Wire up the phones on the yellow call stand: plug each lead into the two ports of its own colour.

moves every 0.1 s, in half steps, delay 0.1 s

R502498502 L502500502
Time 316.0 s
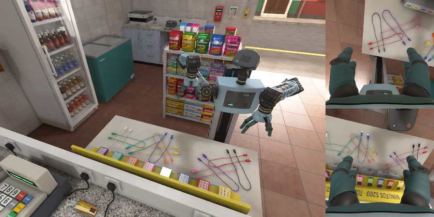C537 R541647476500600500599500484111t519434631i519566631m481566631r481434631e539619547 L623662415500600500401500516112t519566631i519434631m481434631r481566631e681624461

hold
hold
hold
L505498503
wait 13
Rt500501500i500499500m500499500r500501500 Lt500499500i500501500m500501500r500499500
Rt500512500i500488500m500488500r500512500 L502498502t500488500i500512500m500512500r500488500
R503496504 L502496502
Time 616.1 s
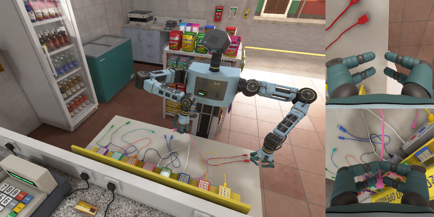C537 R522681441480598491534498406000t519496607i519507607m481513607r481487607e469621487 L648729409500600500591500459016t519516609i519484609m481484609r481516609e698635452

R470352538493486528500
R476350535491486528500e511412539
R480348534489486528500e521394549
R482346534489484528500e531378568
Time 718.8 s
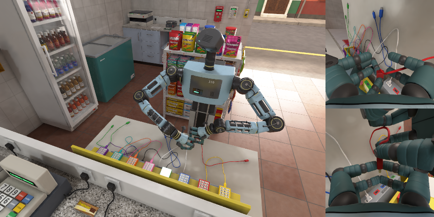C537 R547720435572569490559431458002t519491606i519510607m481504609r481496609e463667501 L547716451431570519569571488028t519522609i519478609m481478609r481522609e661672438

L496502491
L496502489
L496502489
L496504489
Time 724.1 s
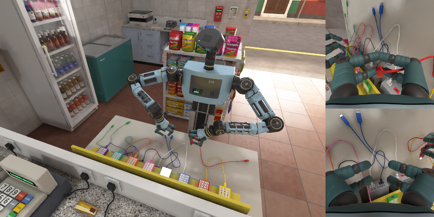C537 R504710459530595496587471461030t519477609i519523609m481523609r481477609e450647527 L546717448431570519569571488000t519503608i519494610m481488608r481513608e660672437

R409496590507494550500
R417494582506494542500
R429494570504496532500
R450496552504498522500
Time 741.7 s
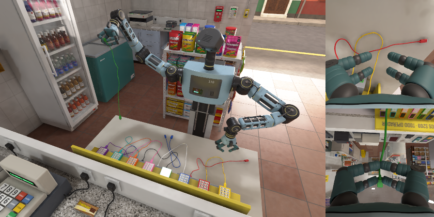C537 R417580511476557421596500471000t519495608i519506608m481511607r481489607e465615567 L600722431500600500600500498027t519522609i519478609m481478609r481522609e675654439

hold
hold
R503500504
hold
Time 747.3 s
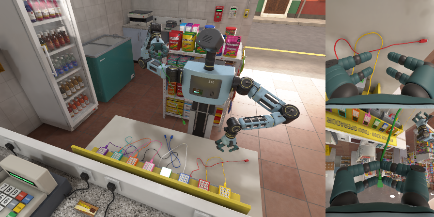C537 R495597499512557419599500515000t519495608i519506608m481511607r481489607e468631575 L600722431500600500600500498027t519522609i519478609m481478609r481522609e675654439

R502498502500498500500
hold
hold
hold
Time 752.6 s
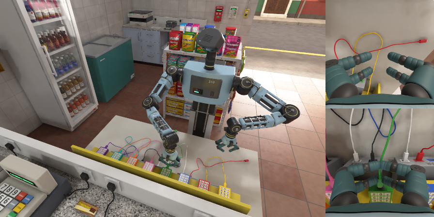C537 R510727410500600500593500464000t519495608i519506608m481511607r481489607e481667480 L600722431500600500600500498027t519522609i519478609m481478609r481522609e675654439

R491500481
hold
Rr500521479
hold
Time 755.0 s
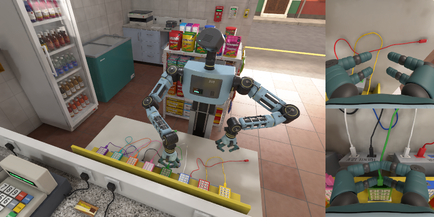C537 R509728407499600492594498466000t519495608i519506608m481511607r481490606e480668481 L600722431500600500600500498027t519522609i519478609m481478609r481522609e675654439

R497500505m500479479r500520480
Rt500509491i500484483m500483485r500516487
R497498505t500498498i500498495m500494496r500505497
Rt500489501i500509500m500504501r500495502
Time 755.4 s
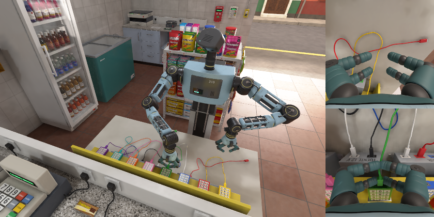C537 R509728407499600492594498466000t519494607i519506608m481512607r481489607e479668482 L600722430500600500600500498027t519522609i519478609m481478609r481522609e675654439

Rt500488502i500511501m500505502r500493503
Rm500505501r500493502
Rt500496501m500504501
Rm500501500r500499500
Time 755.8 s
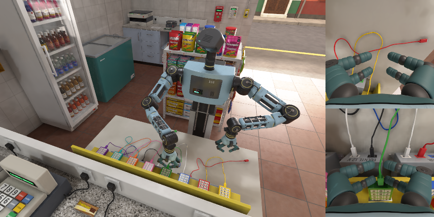C537 R508728407499600492594498466016t519483609i519515609m481517609r481483609e479668482 L600722430500600500600500498027t519522609i519478609m481478609r481522609e675654439

Ri500501500
Rm500499500
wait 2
R499476506 L484506513500470500500t500499500i500502500m500502499r500498499
R501454514 L468514524500440500500t500497498i500505498m500505497r500495497
R502432542 L453520533500410500500t500499499i500502499m500502499r500498499
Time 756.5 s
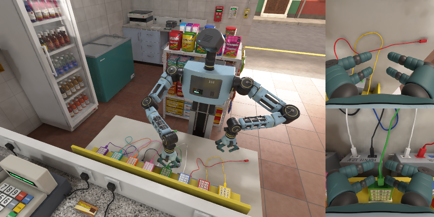C537 R508726407499600492594498466017t519483609i519517609m481517609r481483609e478667482 L599722431500600500600500505026t519521609i519479609m481479609r481521609e673656438

R502426579502500500500e448482540 L449522534500396500500t500500501i500500501m500500501r500500501e454544480
R504442621504500499500e433490565 L450522529500390500500t500501501i500498501r500502501
R503464652508500499500 L454520525500388500500
R506486670510500498500 L457520522500386500500m500499500
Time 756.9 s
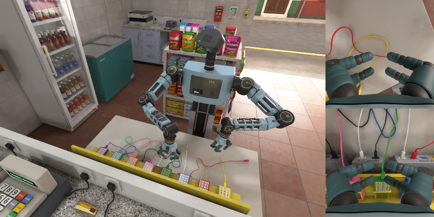C537 R509715420499600492594498466017t519483609i519517609m481517609r481483609e468665492 L591726436500600500582500558025t519521609i519480609m481480609r481520609e666663435

R505496676510500498500 L460518517498386500500
R508504677510500498500 L464518515498386500500
R507514674510500498500 L468518514500386500500
R507542649 L470518514500386500500e469538510
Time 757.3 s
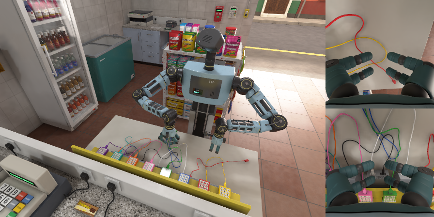C537 R510715447500600496594499466017t519483609i519517609m481517609r481483609e459665510 L585729438500600500531500595025t519521609i519479609m481479609r481521609e660671436

R507568615508500499500 L472520515500386500500
R505578572 L472522515498386500500
R503568538 L473524519500388500500
R501546516 L470528526500398500500
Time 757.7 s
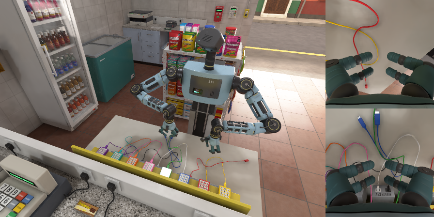C537 R510725465500600499594500466017t519483609i519517609m481517609r481483609e457666520 L580733441501600500467500595025t519521609i519479609m481479609r481521609e655677439

R501526506 L466530535500412500500
L464530539498440500500
L466524539
L477516529
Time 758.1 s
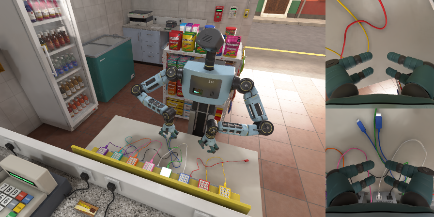C537 R510729466500600500594500466017t519483609i519517609m481517609r481483609e457666521 L575737445501600501430500572025t519521609i519479609m481479609r481521609e651683442

L487508517
L496504509
hold
hold
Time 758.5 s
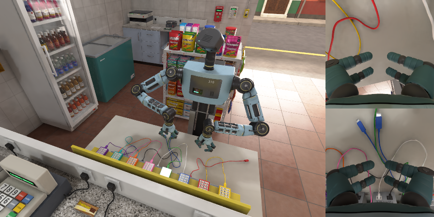C537 R510729466500600500594500466017t519483609i519517609m481517609r481483609e457667521 L572739448500600500427500568025t519521609i519479609m481479609r481521609e648686444

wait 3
R502500502
R504500501
hold
hold
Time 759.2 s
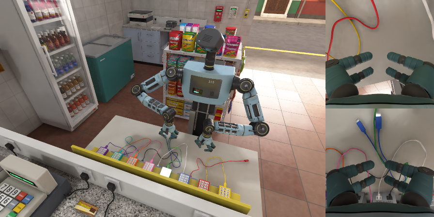C537 R511729466500600500594500466017t519483609i519517609m481517609r481483609e457667521 L572739449500600500427500568025t519521609i519479609m481479609r481521609e648686444

hold
hold
B500494500
B499483500
B499470500
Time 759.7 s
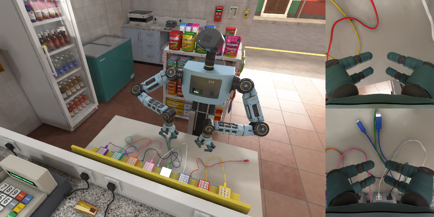C537 R509729467500600500594500466017t519483609i519517609m481517609r481483609e455667522 L570739449500600500427500568025t519521609i519479609m481479609r481521609e645686445

B499459500
B498450501
B498443501
B498439501
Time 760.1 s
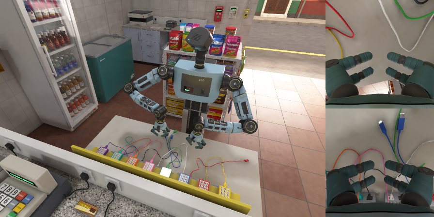C537 R493730474500600500594500466017t519483609i519517609m481517609r481483609e442667527 L554739456500600500427500568025t519521609i519479609m481479609r481521609e633686450

B498437500
B497437500
B498440500
B498446501
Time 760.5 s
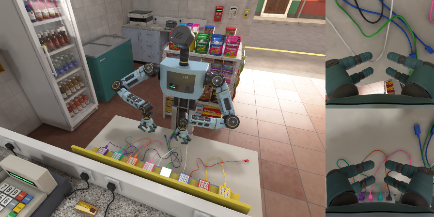C537 R466730485501600500594499466017t519483609i519517609m481517609r481483609e413667539 L527739468500600500427500568025t519521609i519479609m481479609r481521609e604686463

B498454501
B498464501
B499475500
L506500499 B500488500
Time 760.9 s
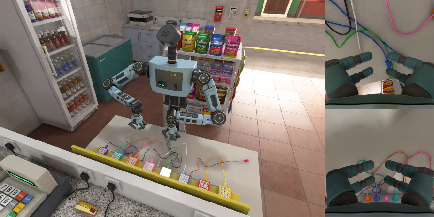C537 R453730491501600500594499466017t519483609i519517609m481517609r481483609e401667544 L514739474501600500427500568025t519521609i519479609m481479609r481521609e592686469

hold
hold
hold
hold
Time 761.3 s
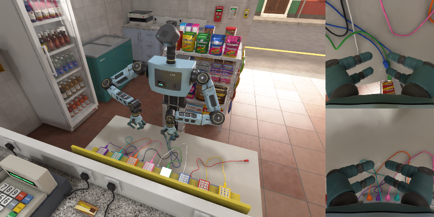C537 R452729491500600500594500466017t519483609i519517609m481517609r481483609e398667545 L513739474500600500427500568025t519521609i519479609m481479609r481521609e589686470

hold
hold
hold
hold
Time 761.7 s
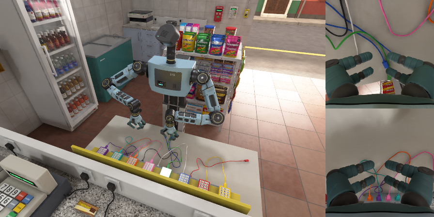C537 R451730492500600500594500466017t519483609i519517609m481517609r481483609e398667546 L512739474500600500427500568025t519521609i519479609m481479609r481521609e589686470

L513504516
L525510536
L538520564500498500500
L544528587500496500500
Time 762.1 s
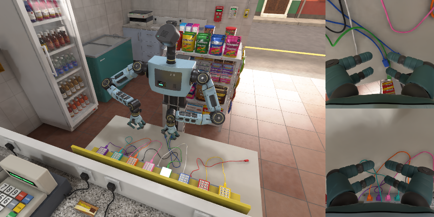C537 R451730491500600500594500466017t519483609i519517609m481517609r481483609e398667546 L514740477500600500427500568025t519521609i519479609m481479609r481521609e590686471

L541534600
L535538603500496500500e524516540
L524532587
L516524566
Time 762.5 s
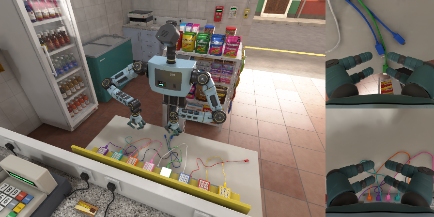C537 R452729492500600500594500466017t519483609i519517609m481517609r481483609e398667546 L521746494500600500425500566025t519521609i519479609m481479609r481521609e596689478

L509516539
L504508522
hold
hold
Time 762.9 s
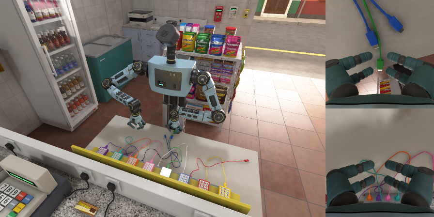C537 R452729491500600500594500466017t519483609i519517609m481517609r481483609e398667546 L522748499500600500425500566025t519521609i519479609m481479609r481521609e596690481

hold
hold
L500510502500502502500
L500522502
L501532504
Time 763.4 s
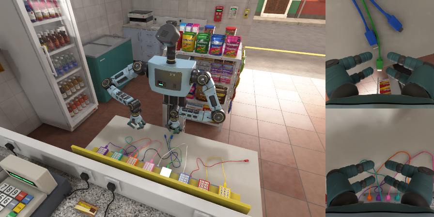C537 R452729491500600500594500466017t519483609i519517609m481517609r481483609e398667546 L522750499500600500425500567025t519521609i519479609m481479609r481521609e596690481

L501536504500502500500
L500532502
L500524502
L500514502
